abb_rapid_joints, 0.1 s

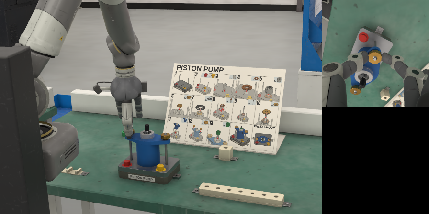R joints 58 25 44 128 -41 44 -19, 450 -136 149, 0 -1 -100, 97 26 0, 23, tips 0 -25 175, 30 116 164, 0 21 177, -30 116 164. Torso joints 842. Base. Camera -1073 -658 745, 92 25 -31, 25 -97 -4
MoveAbsJ [58.3,25.0,44.2,127.5,-40.8,44.0,-19.4], vmax, fine, tool0;
g_MoveTo 23.0;
Set_thumb [0.0,-25.2,175.2];
Set_index [30.3,116.2,163.7];
Set_middle [0.0,21.1,177.1];
Set_ring [-30.3,115.5,164.2];
Set_torso [841.7];
Set_base [0.0,0.0,0.0];

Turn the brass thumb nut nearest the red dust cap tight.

MoveAbsJ [56.4,24.3,41.9,127.5,-38.8,43.2,-11.3], vmax, fine, tool0;
g_MoveTo 7.7;
Set_thumb [0.0,5.9,160.8];
Set_index [30.3,108.4,169.1];
Set_middle [0.0,-24.9,150.3];
Set_ring [-30.3,107.7,169.6];
